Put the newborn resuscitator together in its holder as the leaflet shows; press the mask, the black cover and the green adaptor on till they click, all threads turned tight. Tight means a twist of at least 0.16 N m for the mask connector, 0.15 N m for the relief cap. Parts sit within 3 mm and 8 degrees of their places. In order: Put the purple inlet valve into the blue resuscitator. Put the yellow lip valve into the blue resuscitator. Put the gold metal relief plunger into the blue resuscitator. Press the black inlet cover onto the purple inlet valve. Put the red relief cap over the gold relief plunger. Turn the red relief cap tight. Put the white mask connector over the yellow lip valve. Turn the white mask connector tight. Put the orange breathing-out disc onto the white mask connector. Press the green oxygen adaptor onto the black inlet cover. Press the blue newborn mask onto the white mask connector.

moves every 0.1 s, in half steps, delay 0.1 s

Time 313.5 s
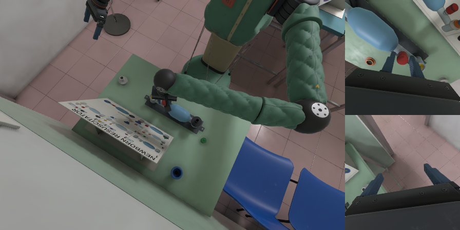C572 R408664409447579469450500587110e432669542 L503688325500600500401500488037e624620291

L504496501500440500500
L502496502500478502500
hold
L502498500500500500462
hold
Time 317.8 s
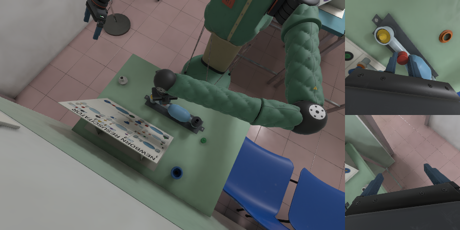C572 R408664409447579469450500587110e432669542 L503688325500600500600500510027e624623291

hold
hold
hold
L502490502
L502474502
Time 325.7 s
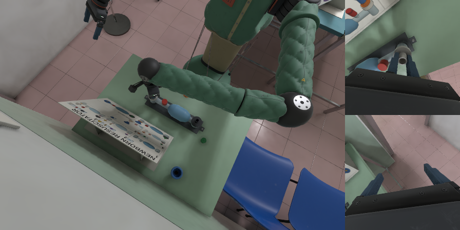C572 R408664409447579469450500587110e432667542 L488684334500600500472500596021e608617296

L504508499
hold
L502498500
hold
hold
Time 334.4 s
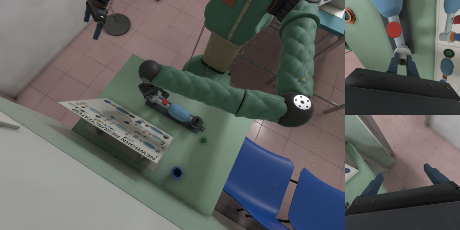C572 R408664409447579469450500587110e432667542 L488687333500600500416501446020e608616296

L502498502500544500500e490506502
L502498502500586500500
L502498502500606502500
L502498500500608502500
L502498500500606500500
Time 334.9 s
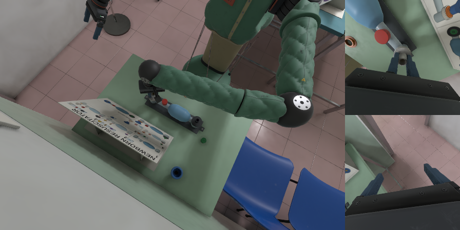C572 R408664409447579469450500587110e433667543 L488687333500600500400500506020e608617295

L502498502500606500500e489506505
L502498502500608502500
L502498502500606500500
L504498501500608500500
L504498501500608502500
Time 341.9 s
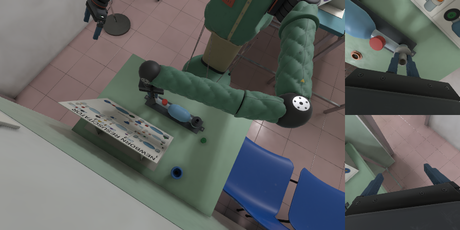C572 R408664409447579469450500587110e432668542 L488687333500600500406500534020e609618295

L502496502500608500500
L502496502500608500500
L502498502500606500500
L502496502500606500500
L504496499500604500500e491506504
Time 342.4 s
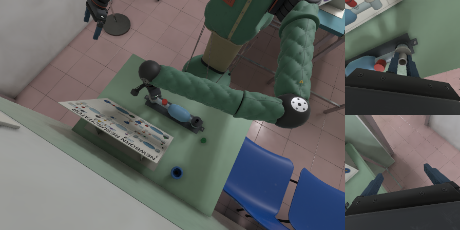C572 R408664409447579469450500587110e433667542 L488687333500600500488500599020e608620295

Re498510490 L504496499500606500500
L502496502500606500500
L502496502500606500500
L504500501500606500500
L502496500500604500500
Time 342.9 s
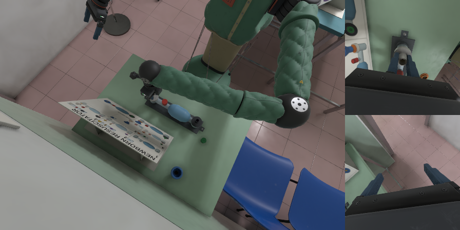C572 R408664409447579469450500587110e432667542 L488687333500600500571500571020e609620295

L502496500500592500500
L502496502500578500500
L504496501500574500500
L504498501500574500500
L502498500500572500500
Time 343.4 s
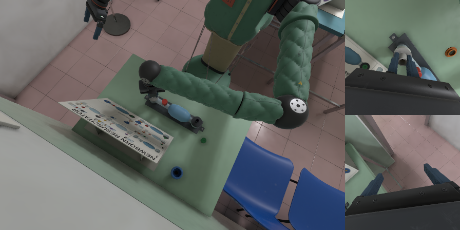C572 R408664409447579469450500587110e432667542 L488688333500600500600500500020e609622295

L502496502500566500500e487500505
Re500508492 L502496502500542500500
Le490508502
Re501500496
hold
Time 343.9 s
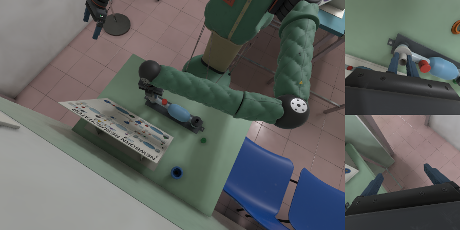C572 R408664409447579469450500587110e432667543 L488688333500600500595500468020e609622295

hold
L502496502500520500500
L502496502500540500500e489498505
Re500510492 L502496500500546500500
L502496500500542500500e492510502
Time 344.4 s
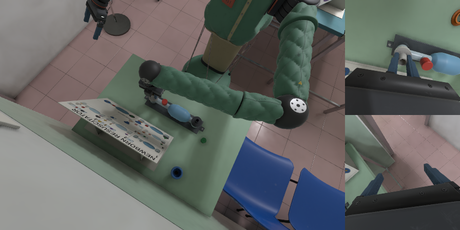C572 R408664409447579469450500587110e432668542 L488688333500600500585500448020e609621295

L504496499500528500500
L504500501
hold
hold
L502496502500522500500
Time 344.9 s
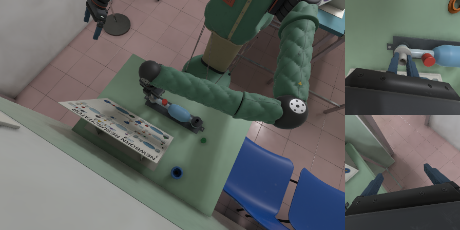C572 R408664409447579469450500587110e432667543 L488688333500600500579500438020e609622295

L502496500500538500500
L502496500500528500500
hold
hold
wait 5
L504496501500522500500
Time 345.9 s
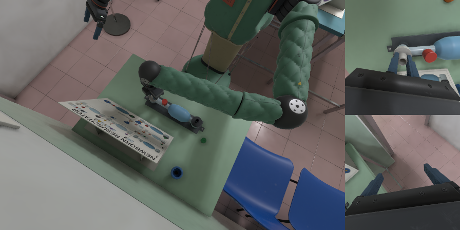C572 R408664409447579469450500587110e432667543 L488688333500600500567500426021e609622295

L504496501500538500500
L502496502500526500500
L502496502500510500500
hold
hold
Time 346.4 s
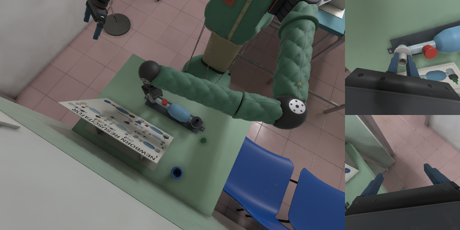C572 R408664409447579469450500587110e432667543 L488688333500600500553500415020e609622295

L502496500498502500513
hold
hold
hold
L504488501
L504472501
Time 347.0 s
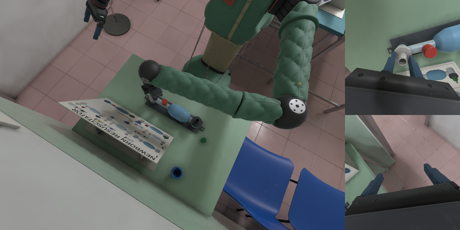C572 R408664409447579469450500587110e432667543 L488687333500600499552499415033e609622295

L504458501502496502500
L509450502505488503500
L515458505509478502519
L517476504511470504500e516498496
Re498510490 L522492505511466504500e519510494
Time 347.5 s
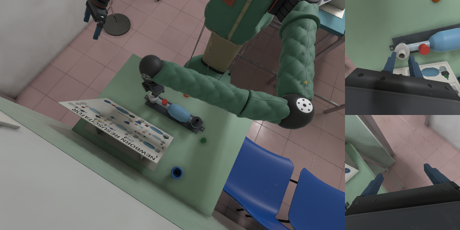C572 R408664409447579469450500587110e432668542 L490677334498600504562504421033e613618294

L524496505513464503500e523520493
Re501500496 L522498507513466505500
L526506506513464505500
L527502508513464505500
L527506508513464503500
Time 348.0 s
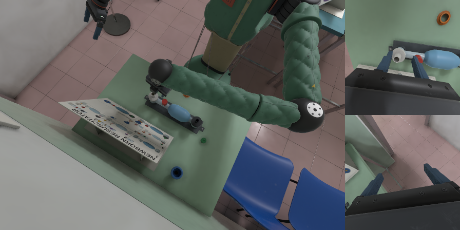C572 R408664409447579469450500587110e432667543 L496678335491599514584515448052e623622291

L525504509513464503500
L524504507513464503500
L526504506513464505500
L526504506512464506500
L528504506512466506500
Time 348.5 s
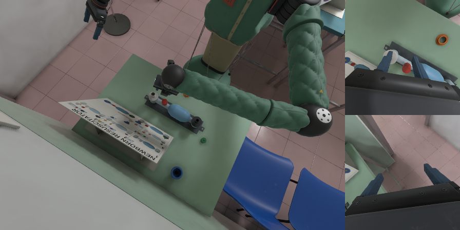C572 R408664409447579469450500587110e432667543 L502680337481596521596523481052e635627289

L527504508513466505500
L526504506513464503500
L524504507513464503500
L525504509513464505500
L526504506513464505500
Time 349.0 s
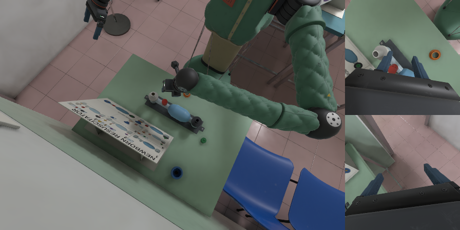C572 R408664409447579469450500587110e432667543 L509682339470592524595526517052e647631288

L526504506513466503500
L526506506511466504500
L525506509512464506500e533512503
Re500510490 L527504508513464505500e535510502
L526504506513464505500
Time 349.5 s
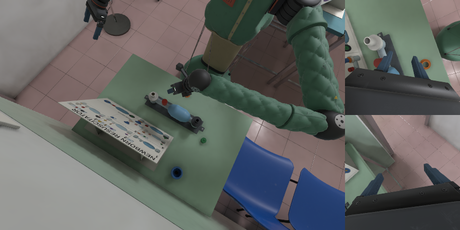C572 R408664409447579469450500587110e433667543 L515684341458588523582526551052e659634289

L526506506513464503500
L526502506513464503500
L527504508512466506500
L525504509512466506500
L527504508513464503500
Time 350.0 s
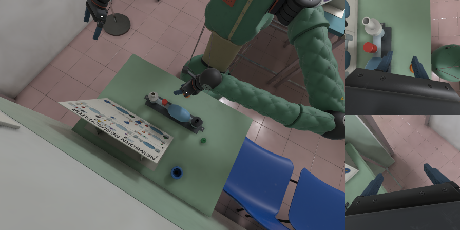C572 R408664409447579469450500587110e432667543 L522686343447583516557520580052e669638290

L526506506513464503500
L524504505512464506500e524518507
L524506507513464505500e522520507
L522506507513464505500e518520506
L520510506511464504500e513528505
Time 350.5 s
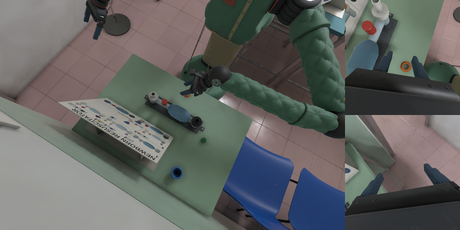C572 R408664409447579469450500587110e432667543 L528688344440580507525511596052e677643292

L518512506511464504500e510532506
L517516504511466504500
L517524504511468504500
L513528503509476504500
L507530503505488503500
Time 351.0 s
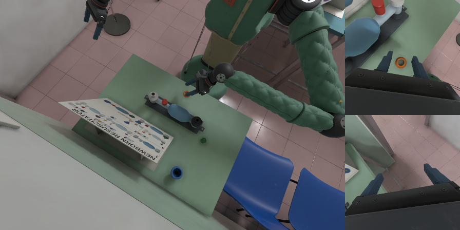C572 R408664409447579469450500587110e432667543 L532693345437578497497501600052e681652294

L504524501
L502510502500498500500
hold
hold
L504496499
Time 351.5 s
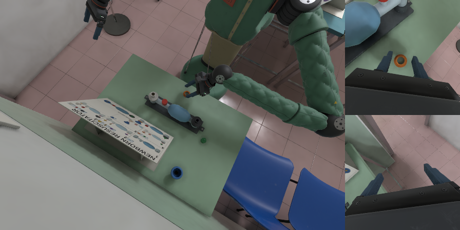C572 R408664409447579469450500587110e432667543 L532697346437577496493500600052e681655295

L504504499
L502516502
L500524502e492512502
L502524500e496508501
L504518501
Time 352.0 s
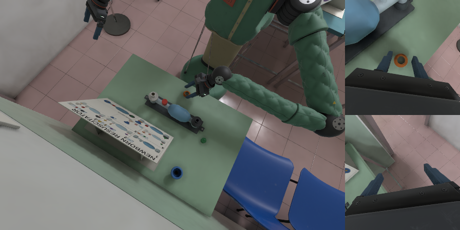C572 R408664409447579469450500587110e432667542 L532701346437577496493500600052e681657295

hold
L502500502
L502498500500500500460
L502498500500500500460
L502496502500500500460
